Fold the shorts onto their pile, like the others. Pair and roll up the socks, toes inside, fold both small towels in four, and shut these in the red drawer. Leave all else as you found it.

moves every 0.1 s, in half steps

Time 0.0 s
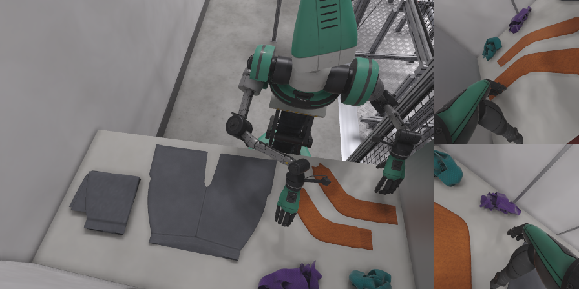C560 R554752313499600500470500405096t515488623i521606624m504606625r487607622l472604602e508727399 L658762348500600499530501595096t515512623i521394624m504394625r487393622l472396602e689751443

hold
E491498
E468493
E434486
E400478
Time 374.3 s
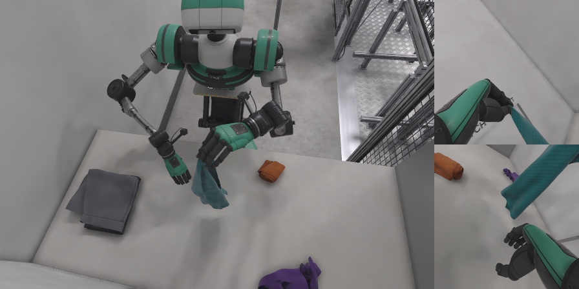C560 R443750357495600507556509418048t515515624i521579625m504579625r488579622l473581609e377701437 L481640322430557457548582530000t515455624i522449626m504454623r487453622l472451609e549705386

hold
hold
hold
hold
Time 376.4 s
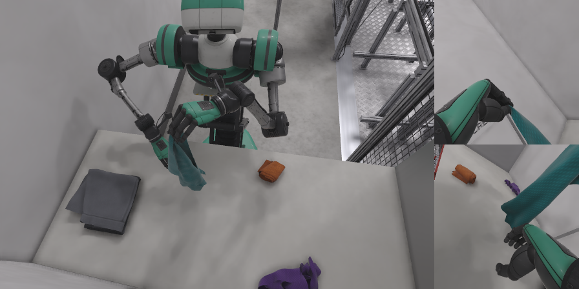C560 R430749374503600496562495422048t515515624i521579625m504579625r488579622l473581609e364693462 L460639342430557457548582530000t515455624i522449626m504454623r487453622l472451609e543705386

L498500502
hold
R500498500
hold
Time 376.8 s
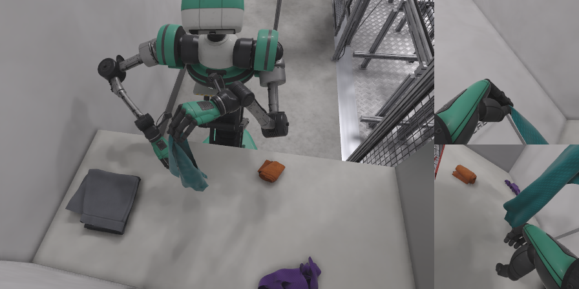C560 R430748374503600496562495422048t515515624i521579625m504579625r488579622l473581609e364693462 L460639342430557457548582530000t515455624i522449626m504454623r487453622l472451609e543705386

hold
L504508498
L509518493502500498500
L517530486502502496500
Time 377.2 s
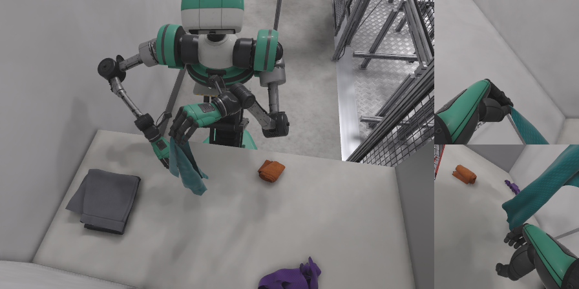C560 R430748374503600496562495422048t515515624i521579625m504579625r488579622l473581609e364693462 L461642341430558458549582530000t515455624i522448626m504454623r487453622l472451609e544707386

L522540480502502496500
L526546475504502496500
L526546475504502496500
L528544475504502496500
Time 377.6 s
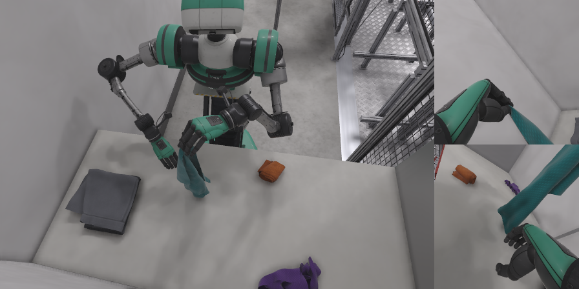C560 R430748374503600496562495422048t515515624i521579625m504579625r488579622l473581609e364693462 L466651336432561460552579531000t515455624i522448626m504454623r487453622l472451609e549711389

L528544475504502496500
L528542475502502496500
L528542475502502496500
L530542473502502496500
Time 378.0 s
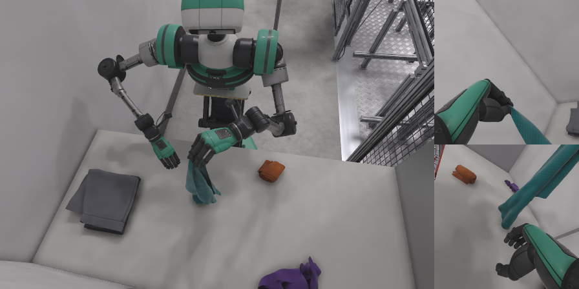C560 R430748374503600496562495422048t515515624i521579625m504579625r488579622l473581609e364693462 L472660330433563462555577532000t515455624i522448626m504454623r487453622l472451609e554714392

L530540473502502496500
L530540473502502496500
L532540473504502496500
L532540473504502496500
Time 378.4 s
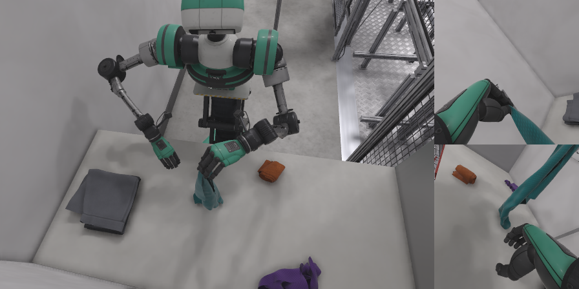C560 R430748374503600496562495422048t515515624i521579625m504579625r488579622l473581609e364693462 L478669325434566464558575532000t515455624i522448626m504454623r487453622l472451609e558717394

L531540471502502496500
L529540471502502496500
L530540473503502494500
L532538473503502494500
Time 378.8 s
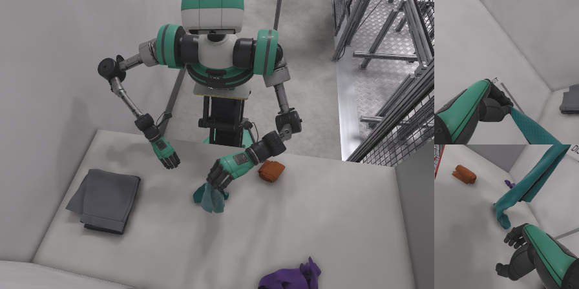C560 R430748374503600496562495422048t515515624i521579625m504579625r488579622l473581609e364693462 L484677319436569466561572533000t515455624i522448626m504454623r487453622l472451609e560718396

L531538471503502494500
L531538471503502494500
L529536471503502494500
L528534473503502494500
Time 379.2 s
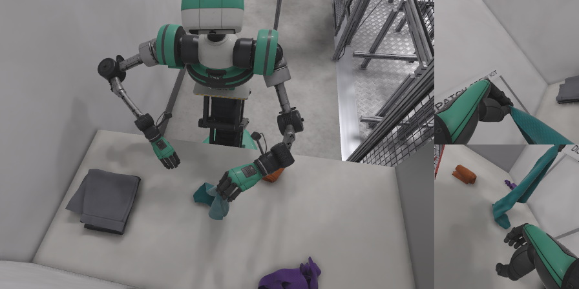C560 R430748374503600496562495422048t515515624i521579625m504579625r488579622l473581609e364693462 L491685313439572469564569533000t515455624i522448626m504454623r487453622l472451609e562717396

L526530475502502496500
L520522482502502496500
L515516489
L507508493
